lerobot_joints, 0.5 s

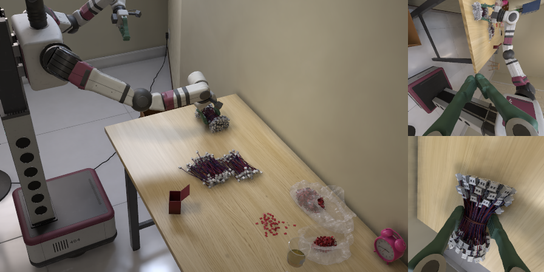R joints 49 31 45 -149 76 77, 631 -305 37, 37 3 -93, -92 -8 -38, 48. L joints 33 47 105 115 -96 52, 438 178 212, -11 -87 -49, 9 -50 86, 0. Torso joints 661. Camera -149 -1597 1153, 39 67 -63, 88 -46 6
{"right_j1.pos": 48.8, "right_j2.pos": 31.0, "right_j3.pos": 45.5, "right_j4.pos": -148.8, "right_j5.pos": 76.2, "right_j6.pos": 76.8, "right_grip.pos": 48, "left_j1.pos": 33.1, "left_j2.pos": 47.1, "left_j3.pos": 105.1, "left_j4.pos": 115.3, "left_j5.pos": -95.7, "left_j6.pos": 52.1, "left_grip.pos": 0, "t1.pos": 661.1}

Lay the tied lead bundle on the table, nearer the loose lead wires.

{"right_j1.pos": 47.4, "right_j2.pos": 33.0, "right_j3.pos": 53.4, "right_j4.pos": -147.5, "right_j5.pos": 82.2, "right_j6.pos": 79.4, "right_grip.pos": 43, "left_j1.pos": 33.0, "left_j2.pos": 47.3, "left_j3.pos": 105.4, "left_j4.pos": 115.5, "left_j5.pos": -95.5, "left_j6.pos": 52.2, "left_grip.pos": 0, "t1.pos": 661.1}
